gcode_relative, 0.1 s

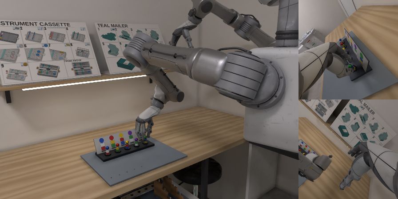R 545 -140 451, 0 0 -100, 100 0 0, 104, tips 9 -10 133, 25 112 135, 7 113 135, -11 113 131. L 622 43 61, 0 -1 -100, -20 -98 0, 19, tips 16 -33 134, 26 -68 135, 7 -68 135, -11 -43 71. Base. Camera -158 824 497, 67 -70 -23, -73 -69 -2

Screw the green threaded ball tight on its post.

T2 G91 G1 X0.4 Y0.0 Z0.5 A0.1 B-0.1 C7.1 S18.5
